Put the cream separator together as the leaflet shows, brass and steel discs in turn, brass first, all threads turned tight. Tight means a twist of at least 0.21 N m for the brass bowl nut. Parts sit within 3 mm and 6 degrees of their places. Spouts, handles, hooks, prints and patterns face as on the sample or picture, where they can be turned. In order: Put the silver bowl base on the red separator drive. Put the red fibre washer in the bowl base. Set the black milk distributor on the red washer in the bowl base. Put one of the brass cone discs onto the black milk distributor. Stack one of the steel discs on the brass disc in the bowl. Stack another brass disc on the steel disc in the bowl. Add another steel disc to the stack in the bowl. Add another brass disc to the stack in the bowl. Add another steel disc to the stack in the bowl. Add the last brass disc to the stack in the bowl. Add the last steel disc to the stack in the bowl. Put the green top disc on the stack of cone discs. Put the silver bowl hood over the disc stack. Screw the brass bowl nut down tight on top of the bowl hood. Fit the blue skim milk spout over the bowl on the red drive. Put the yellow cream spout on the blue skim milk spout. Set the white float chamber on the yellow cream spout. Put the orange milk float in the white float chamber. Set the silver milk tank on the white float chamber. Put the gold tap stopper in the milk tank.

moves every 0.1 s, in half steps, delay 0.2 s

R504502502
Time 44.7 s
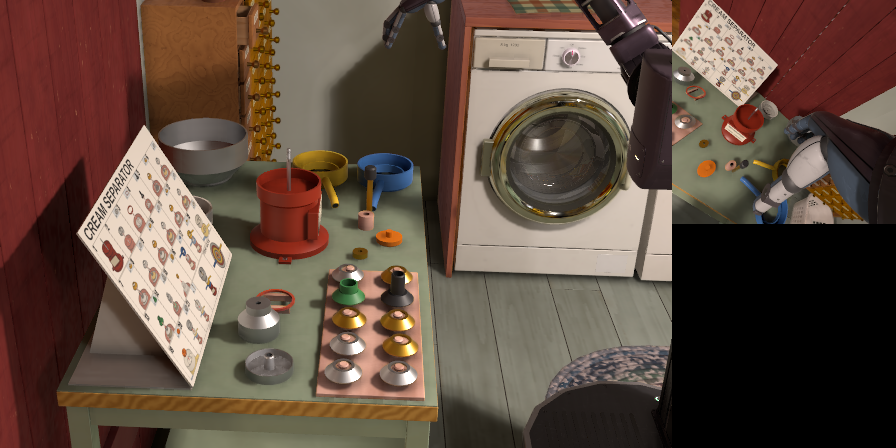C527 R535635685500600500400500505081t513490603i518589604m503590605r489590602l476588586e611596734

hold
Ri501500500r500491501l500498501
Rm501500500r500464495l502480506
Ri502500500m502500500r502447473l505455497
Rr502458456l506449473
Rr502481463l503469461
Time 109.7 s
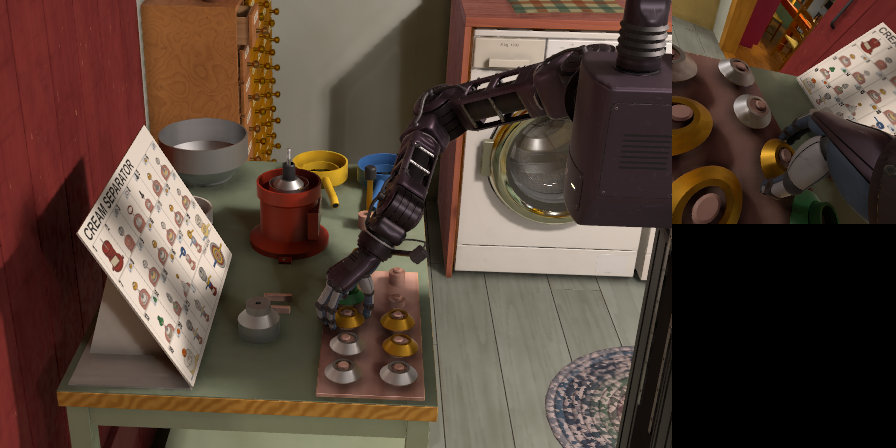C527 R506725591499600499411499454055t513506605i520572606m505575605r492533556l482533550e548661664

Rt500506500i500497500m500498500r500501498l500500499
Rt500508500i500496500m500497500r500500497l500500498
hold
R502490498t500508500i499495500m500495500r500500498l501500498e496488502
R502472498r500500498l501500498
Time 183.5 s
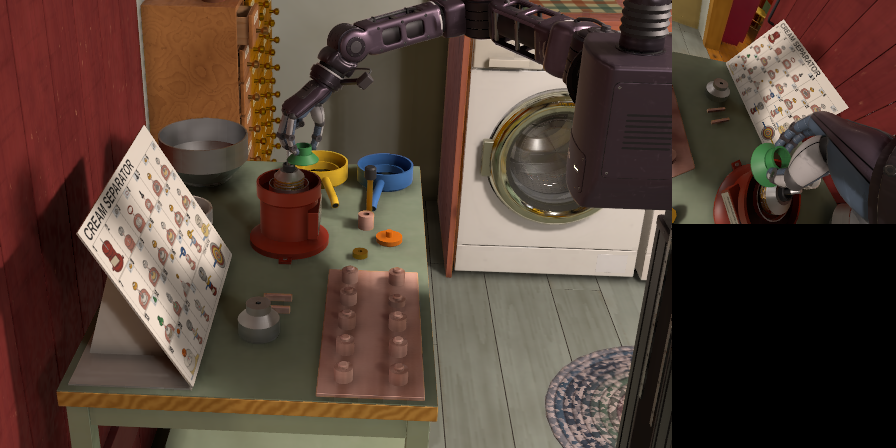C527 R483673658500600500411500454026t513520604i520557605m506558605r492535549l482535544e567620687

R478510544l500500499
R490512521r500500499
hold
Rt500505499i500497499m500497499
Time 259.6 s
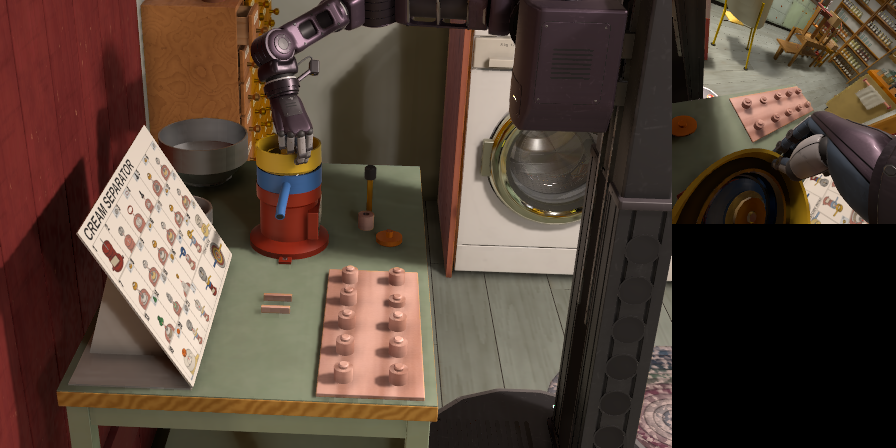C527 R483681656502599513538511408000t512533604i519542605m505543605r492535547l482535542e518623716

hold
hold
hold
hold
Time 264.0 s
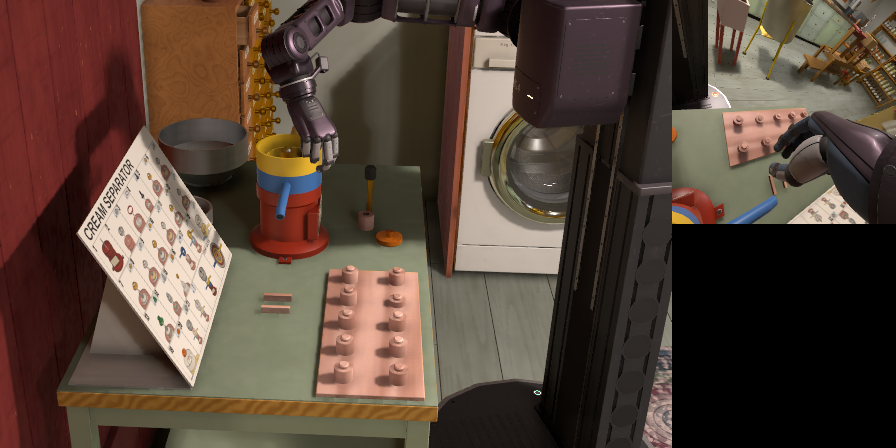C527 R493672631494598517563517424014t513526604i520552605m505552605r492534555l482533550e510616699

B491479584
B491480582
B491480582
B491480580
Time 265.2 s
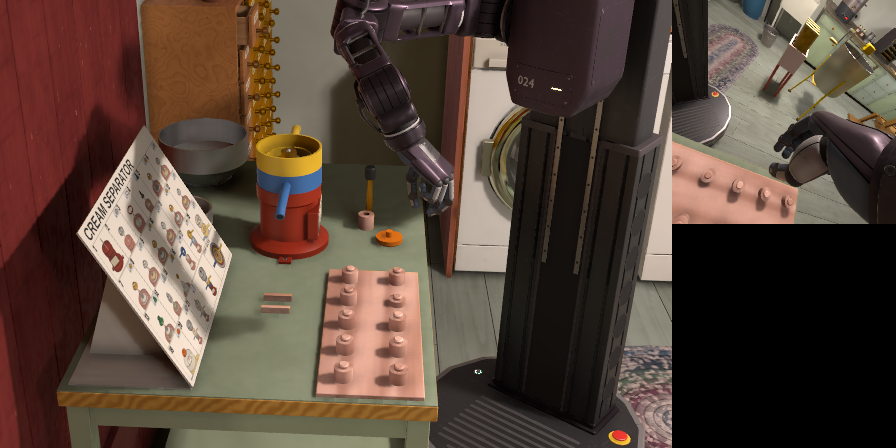C527 R536672591485598510596517476014t513526604i520552605m505552605r492534555l482533550e509616655

B499497511
hold
hold
hold
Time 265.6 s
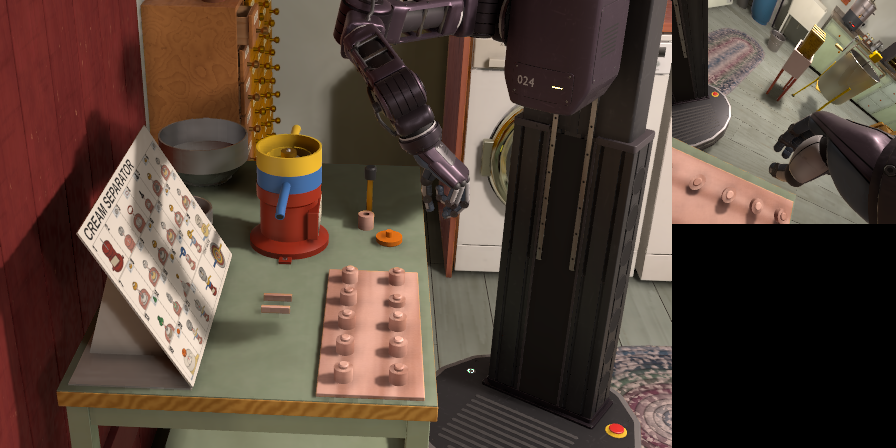C527 R540672589485598509597517481014t513526604i520552605m505552605r492534555l482533550e510616650

hold
hold
hold
hold
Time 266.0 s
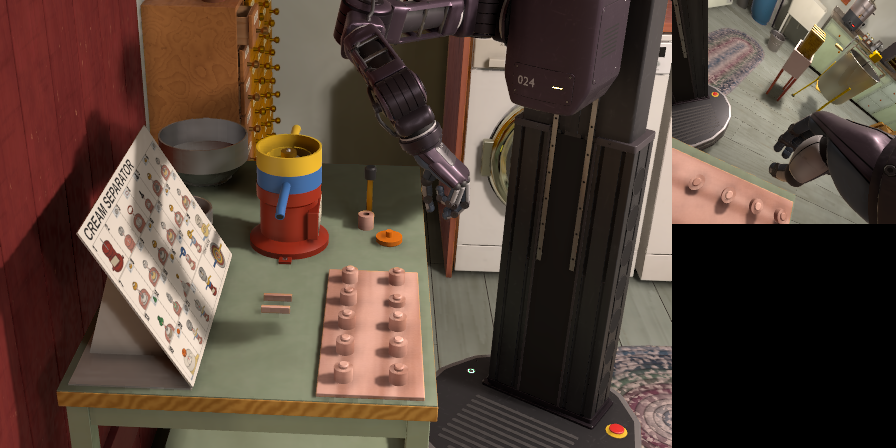C527 R540672589485598509597517481014t513526604i520552605m505552605r492534555l482533550e510616650

hold
R487494509500508500500t500493500i500507500m501507500
R470486520498518502500t500481500i500519500m501519500
R449480534496528502500t500473500i500527500m500527500
R434478543496536502500m500521500
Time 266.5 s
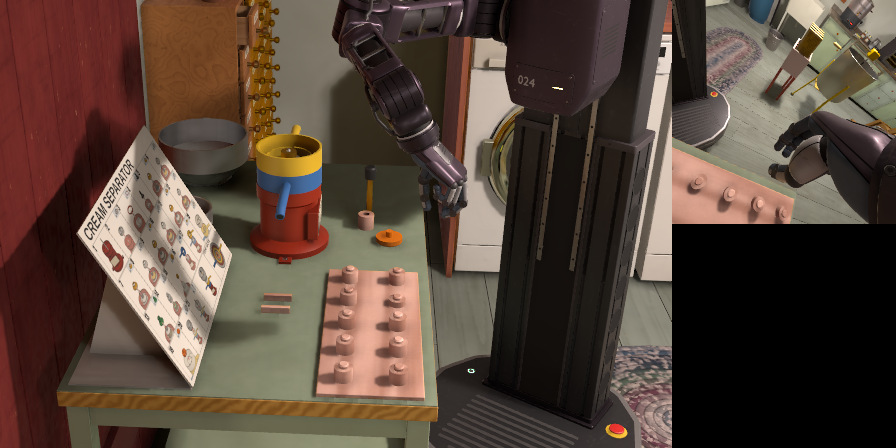C527 R538672590485598510596517477021t513523604i520556605m505556605r492534555l482533550e510616651

R428480548498540500500e455476578
R428480548498540500500
R428484548498540502500
R427486550498540502500
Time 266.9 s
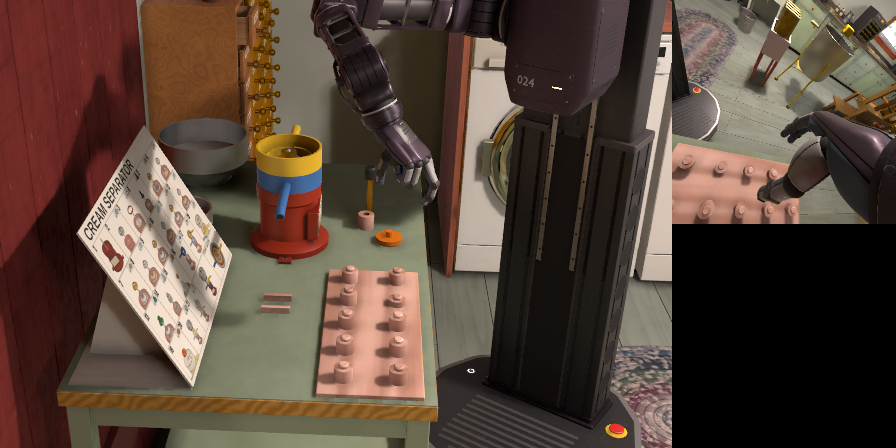C527 R524668599487599511587516453069t513499604i520580605m505581605r492534555l482533550e500612665

R427490550496540502500
R427492550496540502500e479494579
R429494550498540502500e486492575
R429496552498540502500e490496573
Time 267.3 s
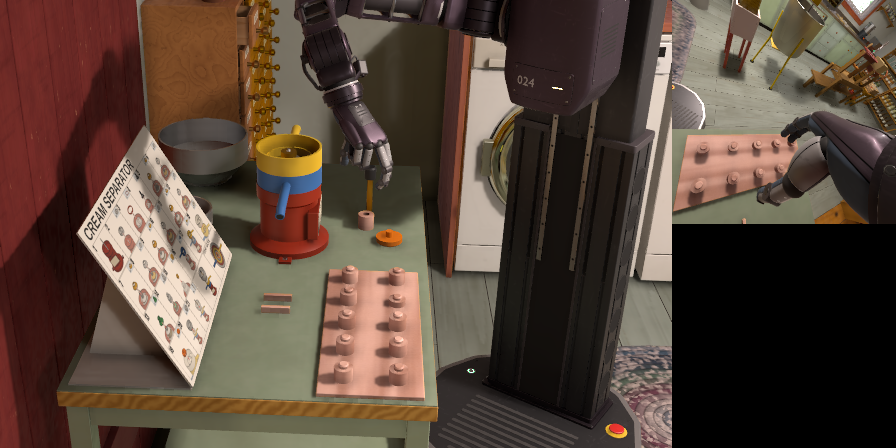C527 R509665609490599511569515430070t513498604i520580605m505581605r492534555l482533550e494610682

R431500554498540502500e492504572
R431504554496540502500e494508568
R431508554496540502500e498508568
R433510552498540502500
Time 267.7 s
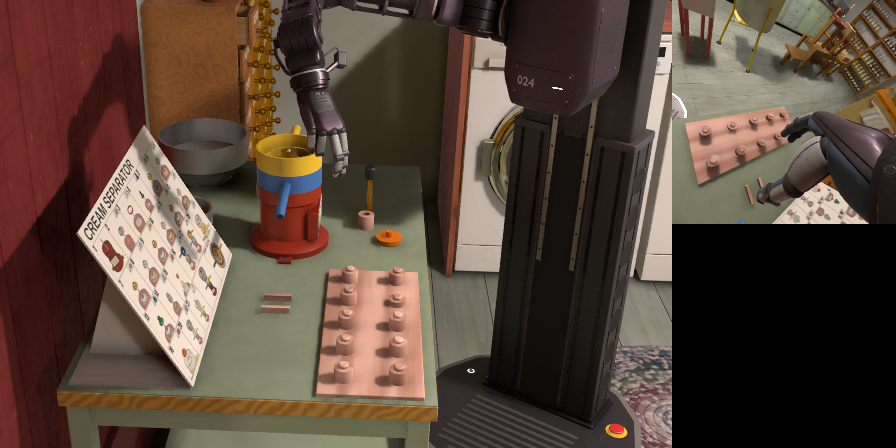C527 R493665620492599512546514412070t513498604i520580605m505581605r492534555l482533550e491609698

R433512554498540502500
R433514554498540502500
R435518555496540502500
R437522555496540502500
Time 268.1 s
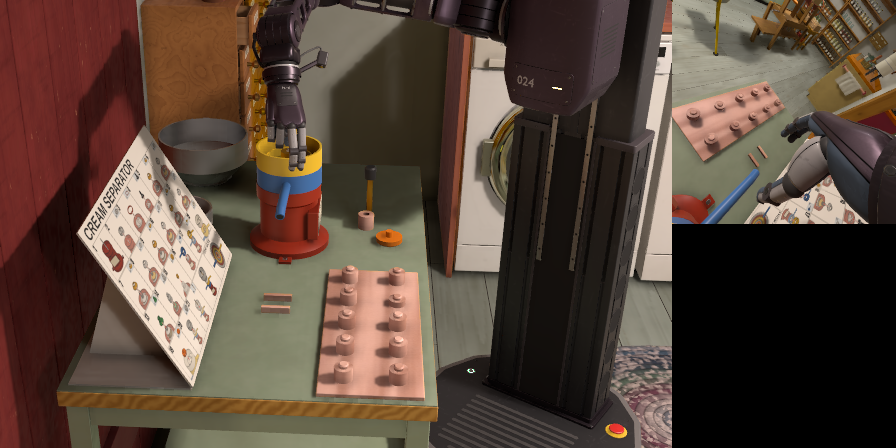C527 R479668632495599511518512402070t513498604i520580605m505581605r492534555l482533550e491612711

R437526555498538502500
R439528553498538502500
R439532553498540502500e509508533
R441534553498540504500
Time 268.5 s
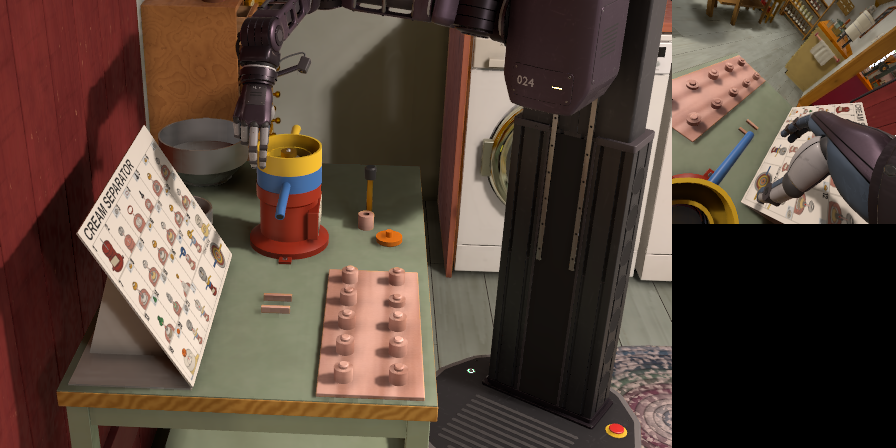C527 R465673644498599510490510401070t513498604i520580605m505581605r492534555l482533550e493616721

R443536553496540504500
R445540554496540502500
R445542554498540502500
R447544552498540502500
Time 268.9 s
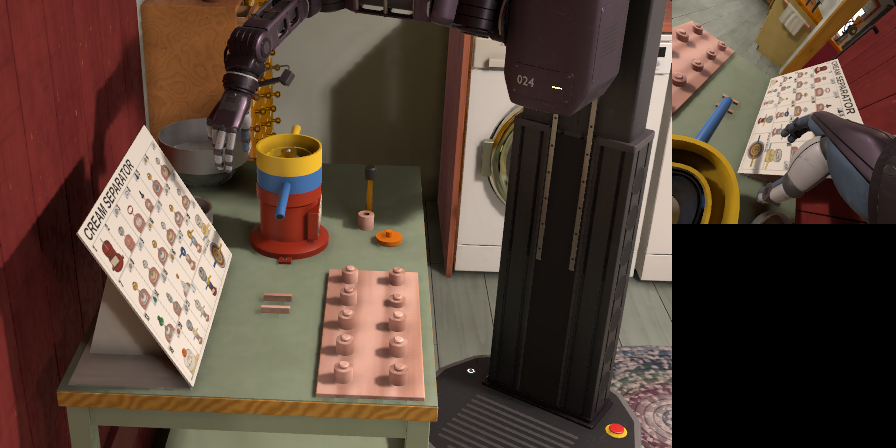C527 R452680655499600507461507408070t513498604i520580605m505581605r492534555l482533550e495618727

R450548550496540502500
R450550550496540502500
R452552550498540504500
R454552548498540504500e499522490
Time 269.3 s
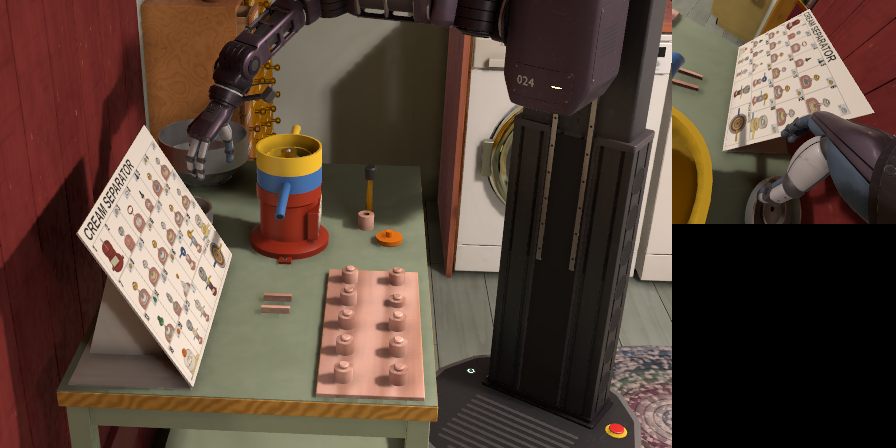C527 R441690666501600505436504423070t513498604i520580605m505581605r492534555l482533550e495622730

R456556548498540502500
R458558547498540502500
R458556545496540502500
R460556543496538502500
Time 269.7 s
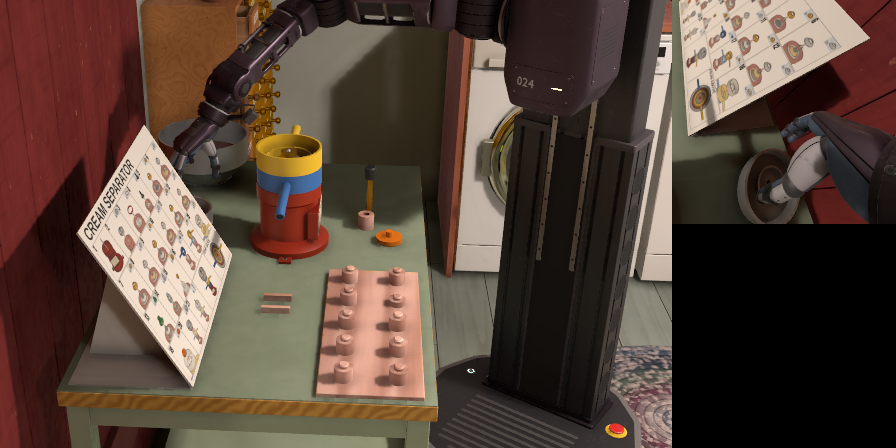C527 R431702676501600503417503445070t513498604i520581605m505581605r492534555l482533550e495626728

R469546533498530502500e496534472
R480534522500522502500
R491518513500512502500
hold
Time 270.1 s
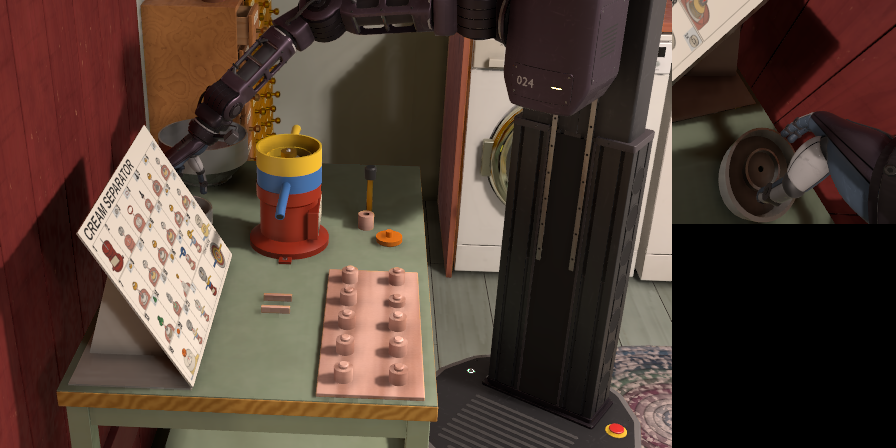C527 R423713684501600500406501467070t513498604i520581605m505581605r492534555l482533550e493631722

R502498500
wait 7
R504496498
hold
hold
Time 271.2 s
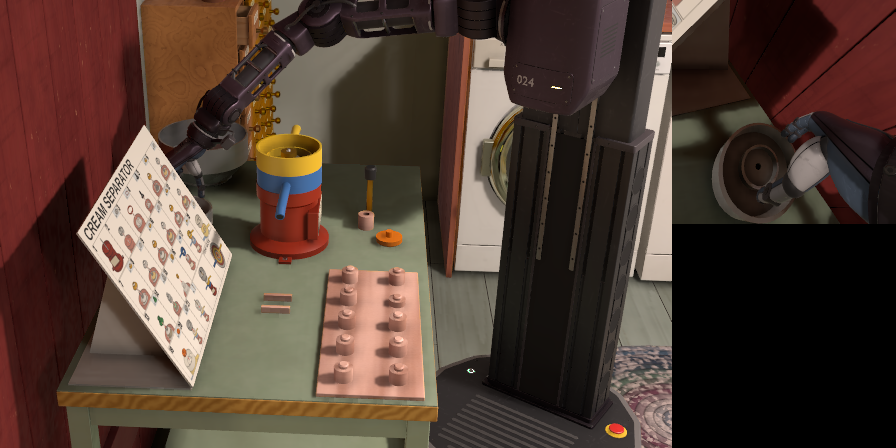C527 R422715685500600500405500470070t513498604i520581605m505581605r492534555l482533550e493633720

hold
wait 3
R504520498
R504542496
R504552496
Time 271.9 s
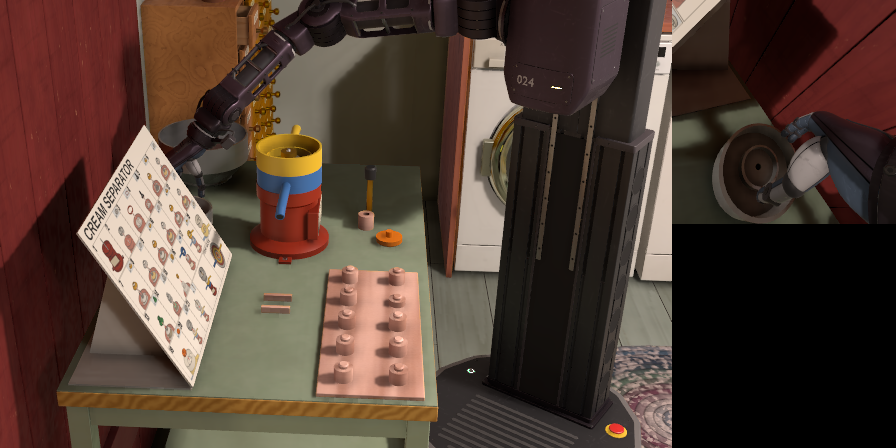C527 R422714685500600500405500470070t513498604i520581605m505581605r492534555l482533550e493633720

R504548496
R504528498
hold
R504498500
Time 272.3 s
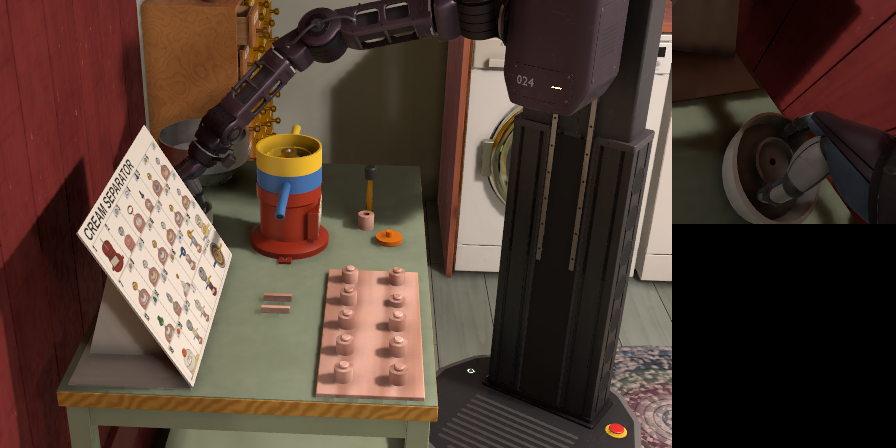C527 R422725685501600500405501470070t513498604i520581605m505581605r492534555l482533550e493640715

hold
Rt500507500i500494500m500494500
Ri500489500m500489500
Rt500506500i500495500m500495500
Rm500495500
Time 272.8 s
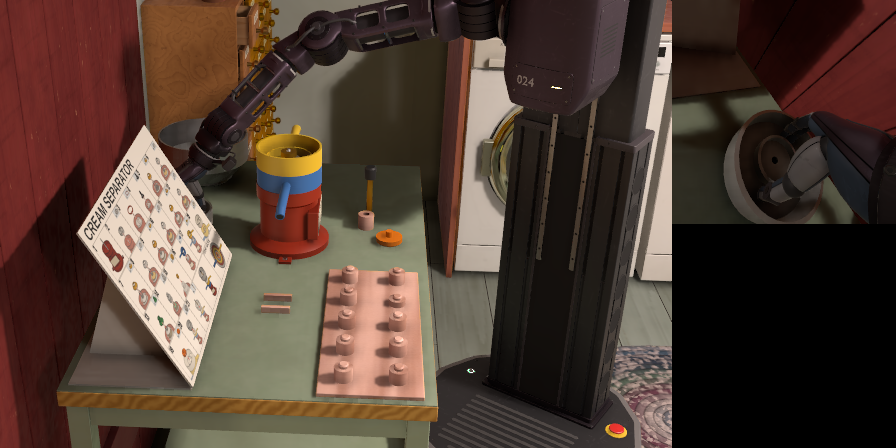C527 R422725685500600500405500470064t513501604i520577605m505578605r492534555l482533550e493641714

Rt500506500i500498500m500499500
Rt500512500i499494500m500496500r500500498l500500499
Rt501517499i499491500m500493499l500500498
Rm500492499r500500497l501500498
R504494498t501517499i499490500m500491499l501500498
R506474499500498500500r500500498l501500498
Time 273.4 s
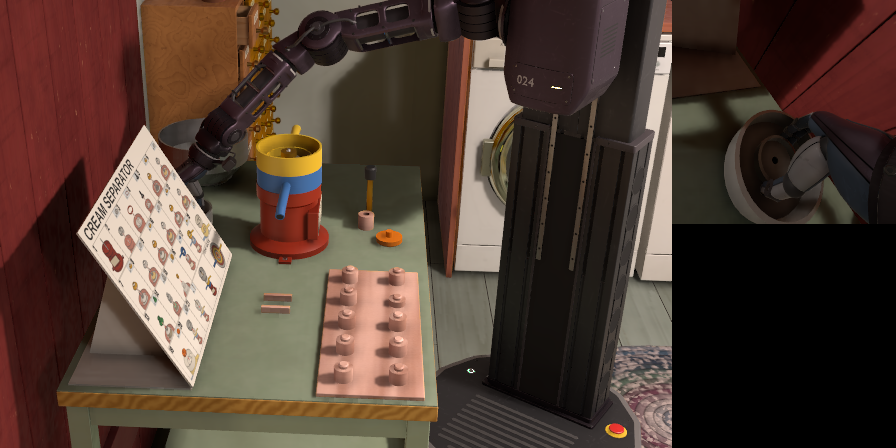C527 R422725685500600500405500470056t513505604i520573605m505574605r492534554l482533549e493641714

R506448499500492500500r500500498l500500498
R512418499500484500500
R520396500500478500500i499491500r500500498l500500498
R528386500500476500500
